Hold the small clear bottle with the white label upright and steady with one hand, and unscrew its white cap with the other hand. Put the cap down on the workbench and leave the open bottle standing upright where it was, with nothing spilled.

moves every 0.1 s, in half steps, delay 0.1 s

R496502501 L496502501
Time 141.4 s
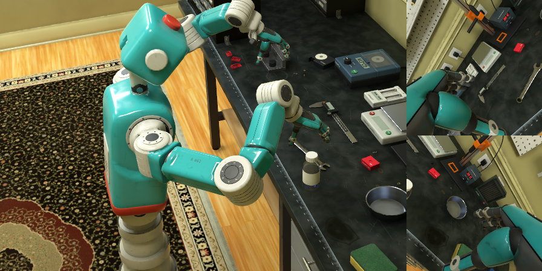C535 R542724560500600500597500526063t510492581i514569582m503570583r492570580l481569568e501714513 L528713633500600500403500474063t510508581i514431582m503430583r492430580l481431568e473704657

hold
Lr500507501l500501501
Li501500500m501500500r500528496l501516505
Li502500500r501541478l504536497
Lm501500500r502533465l505540478
Lr501514472l503524470
Ll501506476
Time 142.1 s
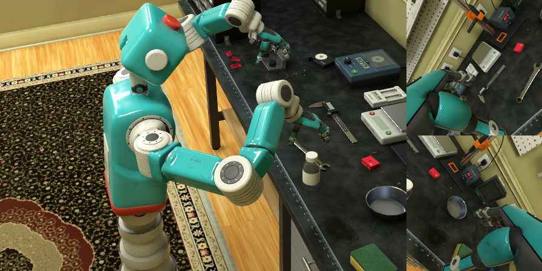C535 R542724560500600500597500526063t510492581i514569582m503570583r492570580l481569568e501714513 L528713633500600500403500474063t510508581i516431582m504430583r493472559l485468564e473704657

Ll500500491
Lt500499500i500501500m500501500r500500497l500499496
R498506500504502499500 L498504498498502500500t500493501i500507501m500505500
R498512502510502499500 L500508498494504501500t500493501
R497524506520506499500 L501516496486510500500t500494500i500506500m500505500
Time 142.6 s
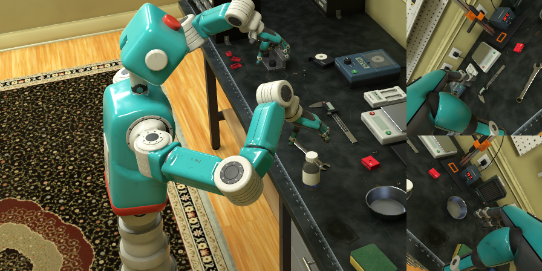C535 R542724560500600501597500525063t510492581i514569582m503570583r492570580l481569568e501714512 L528713633500600499403500475063t510505582i516433583m504432583r493474545l486474540e473705657

R497538510534510499500 L503526494478516501500t500496500m500505500
R500550512542512498500 L503532494474520503500t500493500i500503500r500500499
R500552512544514498500 L505534491472520504500t501474497i499513500m500514499r500500498l500500499
R498552514544514498500 L507532491472520502500t500501500i499500500m500501500r501500500l500501500
R498552514546514498500 L507532491472522502500i500496500
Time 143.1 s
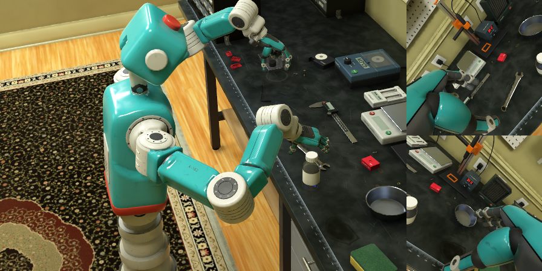C535 R543734563502595530598493516063t510492581i514569582m503570583r492570580l481569568e496721506 L529719631496598481401494489038t510491582i516443583m504442583r493474543l486474539e472710659

R500554514546512498500 L505534491470522504500r500500501
R500554514544512498500 L505534491470520504500
R498552514544514498500 L507534491472520504500
R498552514546514498500 L507534491472520502500
R498554516546514498500 L505534491472522502500
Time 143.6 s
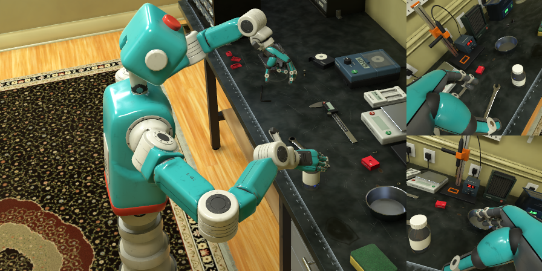C535 R543747568509576565599488500063t510492581i514569582m503570583r492570580l481569568e490727501 L532727628488590458401491510049t510498582i515439583m504440583r494474544l486475539e472718660

R496554519544512498500 L505534491472522504500
R497552521544510496500e481580521 L507534489472520504500
R496552519544510498500e460612536 L507532489472520504500
R498556512544514500500e444622552 L505532489472520502500
R497558510542516500500e442608564 L505534489472520502500
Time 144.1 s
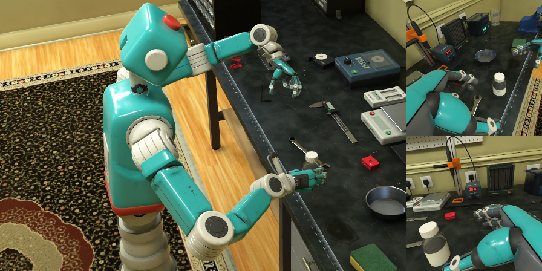C535 R544759573518544588598489485063t510492581i514569582m503570583r492570580l481569568e484746505 L534735625476576440405493530049t510499582i515439583m504440583r494474544l486475539e475726656

R498552512540514499500e452580565 L505532491476518503500
R498544512534512497500e467554557 L503526492480516503500
R497532510524508499500e482532543 L501518492484512502500
R497522506516504500500 L499514494490508501500
R498512502 L497508496494504501500
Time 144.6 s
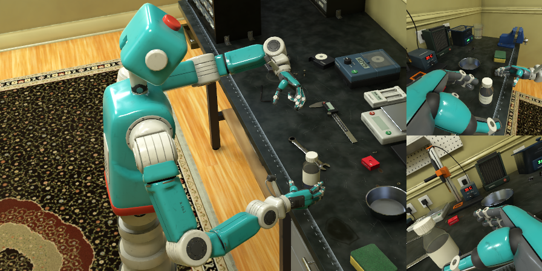C535 R544770576528514595596496472063t510492581i514569582m503570583r492570580l481569568e472765519 L536741623464562430411499545049t510499582i515439583m504440583r494474544l486475539e481729649

R498506500502502500500
hold
hold
R498500500
hold
hold
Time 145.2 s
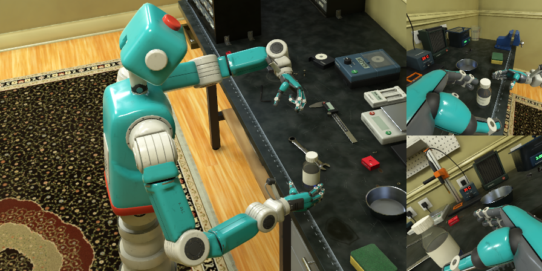C535 R544772577530510595595497470063t510492581i514569582m503570583r492570580l481569568e471766521 L536742623463560429412500547049t510499582i515439583m504440583r494474544l486475539e482729648

L492502499
L490502497
hold
hold
hold
R502504514
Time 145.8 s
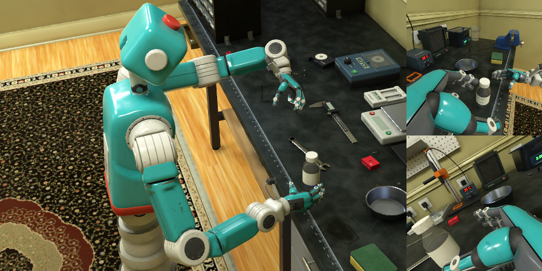C535 R544771577530510595595497470063t510492581i514569582m503570583r492570580l481569568e471766521 L535742623463560429412500547049t510499582i515439583m504440583r494474544l486475539e481729649

R506508531
R513512553
R519512566
R519508568e526510571
R517506562e521506568
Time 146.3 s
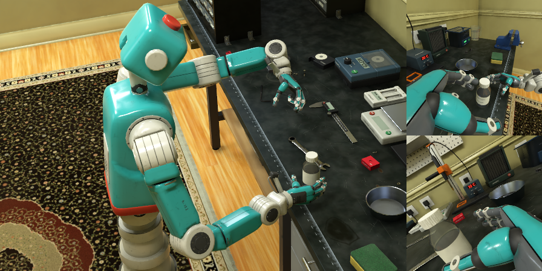C535 R547773586530510595595497470063t510492581i514569582m503570583r492570580l481569568e474769530 L535742623463560429412500547049t510499582i515439583m504440583r494474544l486475539e481729649

R513506551e520500556
R509504539e518496544
R505502525e514496530
R504502516e511496521
R501502506e508498511
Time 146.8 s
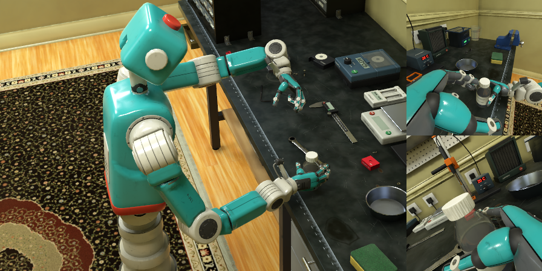C535 R550774599530510595595497470063t510492581i514569582m503570583r492570580l481569568e477769543 L535742623463560429412500547049t510499582i515439583m504440583r494474544l486475539e481729649

Re507498505
hold
hold
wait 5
Rt500505501i500495501m500495500r500495500l500496502
hold
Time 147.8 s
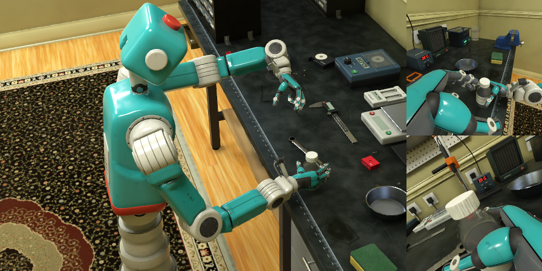C535 R551774600530511595595497470063t510493581i514569582m503570583r492570580l481568568e478769544 L535742623463560429412500547049t510499582i515439583m504440583r494474544l486475539e481729649

Rt500506500i500494500m500495500r500495500
Rt500504500i500496500m500495500r500495500
Rt500504500i500496500m500495500r500495500l500495502
Rt500505500i500496500m500495500r500495500l500488503
Rt500505500i500496500m500495500r500495500
